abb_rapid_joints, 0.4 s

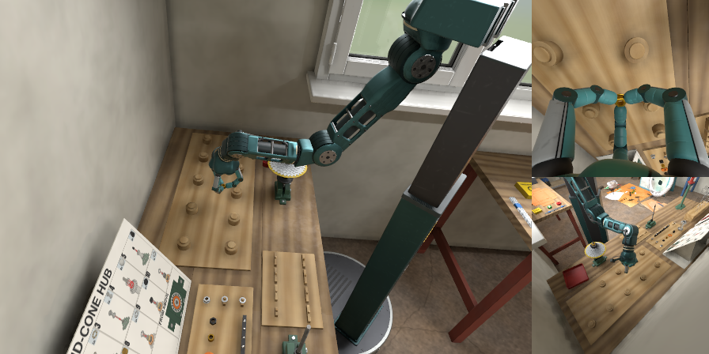R joints -48 25 75 -35 -78 -120, 443 314 84, 1 0 -100, -98 19 -1, 13, tips 0 -14 136, 13 8 137, -13 8 137. Torso joints 728. Base. Camera -178 927 914, 44 -61 -66, -75 -66 11
MoveAbsJ [-48.2,24.7,74.6,-34.5,-78.1,-119.9], vmax, fine, tool0;
g_MoveTo 13.2;
Set_thumb [0.0,-14.4,136.2];
Set_index [13.0,7.5,137.0];
Set_middle [-13.3,7.7,136.9];
Set_torso [727.8];
Set_base [0.0,0.0,0.0];

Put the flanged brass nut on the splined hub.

MoveAbsJ [-48.2,25.0,75.8,-34.3,-79.5,-120.9], vmax, fine, tool0;
g_MoveTo 0.0;
Set_thumb [0.0,-9.2,132.6];
Set_index [4.0,2.5,130.1];
Set_middle [-4.3,2.7,130.1];
Set_base [-0.1,0.0,0.0];
